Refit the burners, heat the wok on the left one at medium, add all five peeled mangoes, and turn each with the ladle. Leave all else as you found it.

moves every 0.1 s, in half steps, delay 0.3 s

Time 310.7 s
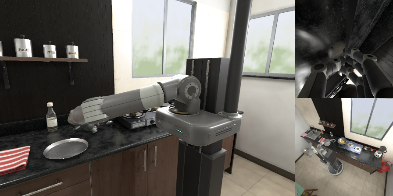C512 R395618537506557582448432551001t500492674i530507677m500516678r470497672e446544405

R512500496476488511500t500491500i500507500m500506500r500514501
R512500496474486511500t500497500m500502500r500509501
R510498496474488511500i500503500m500500499
R512498496476488511500m500499500
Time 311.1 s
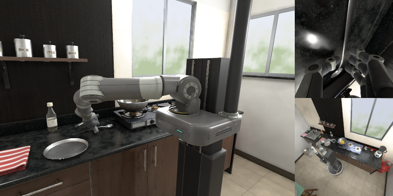C512 R397618536495570571448437558028t500474676i530523678m500526678r470517677e443522411

R510498494478488509500r500502500
R508498496480490509500r500501500
R506500498484492508500
R504500498488494504500
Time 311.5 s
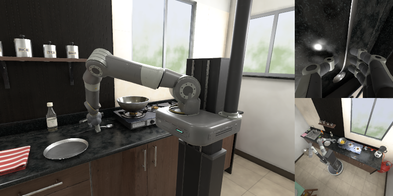C512 R399618535482580557447443563032t500472676i530526678m500527678r470525678e447495432

R502500498
hold
R500500500
hold
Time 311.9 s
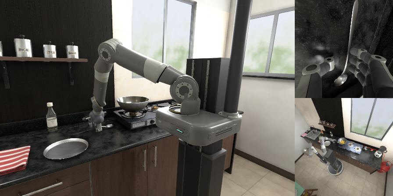C512 R400618534474585546445448566032t500472676i530526678m500527678r470526678e454483450

hold
hold
hold
hold
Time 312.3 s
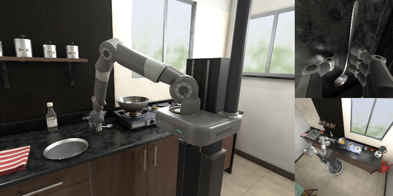C512 R400618534474585545445449566032t500472676i530526678m500527678r470526678e455483451

hold
hold
hold
hold
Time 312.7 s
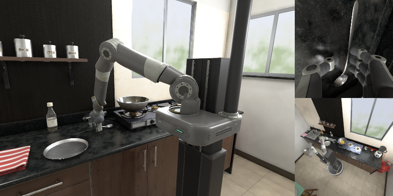C512 R400618534474585545445449566032t500472676i530526678m500527678r470526678e455483451

hold
hold
hold
hold
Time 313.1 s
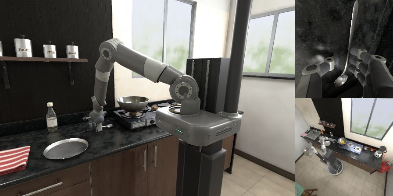C512 R400618534474586545445449566032t500472676i530526678m500527678r470526678e455483451

hold
hold
hold
hold
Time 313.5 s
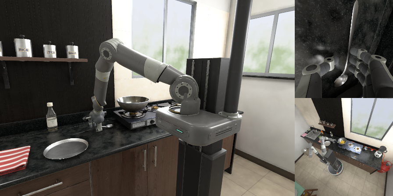C512 R400618534474586545445449566032t500472676i530526678m500527678r470526678e455483451

hold
hold
hold
hold
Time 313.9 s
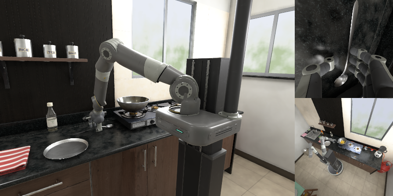C512 R400618534474586545445449566032t500472676i530526678m500527678r470526678e455483451

hold
hold
hold
hold
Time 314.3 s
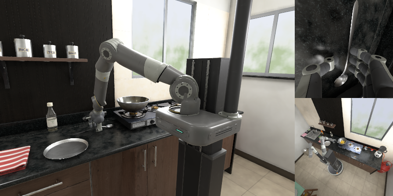C512 R400618534474586545445449566032t500472676i530526678m500527678r470526678e455483451

hold
hold
hold
hold
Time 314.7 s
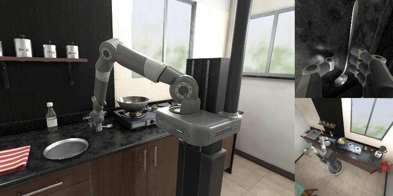C512 R400618534474586545445449566032t500472676i530526678m500527678r470526678e455483451

hold
hold
hold
hold
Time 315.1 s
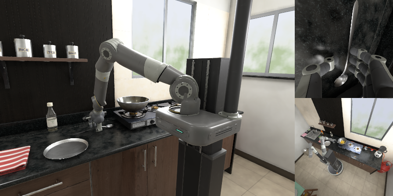C512 R400618534474586545445449566032t500472676i530526678m500527678r470526678e455483451

hold
hold
hold
hold
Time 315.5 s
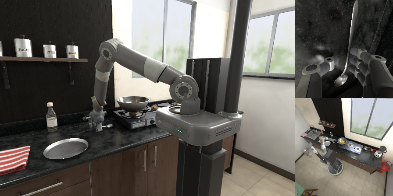C512 R400618534474586545445449566032t500472676i530526678m500527678r470526678e455483451

hold
hold
hold
hold
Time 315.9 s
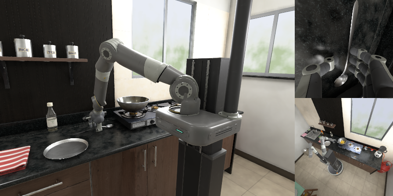C512 R400618534474586545445449566032t500472676i530526678m500527678r470526678e455483451

hold
hold
hold
hold
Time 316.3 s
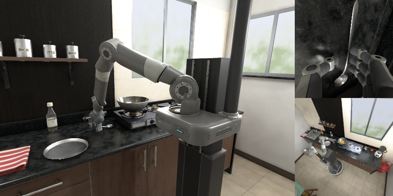C512 R400618534474586545445449566032t500472676i530526678m500527678r470526678e455483451

hold
hold
hold
hold
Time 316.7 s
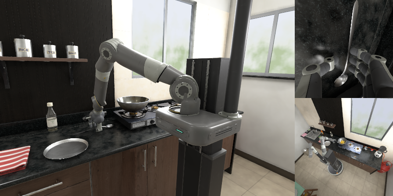C512 R400618534474586545445449566032t500472676i530526678m500527678r470526678e455483451

hold
hold
hold
hold
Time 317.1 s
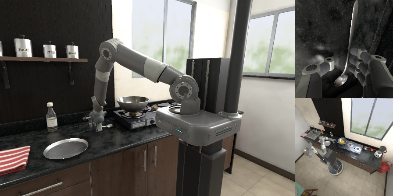C512 R400618534474586545445449566032t500472676i530526678m500527678r470526678e455483451

hold
hold
hold
hold
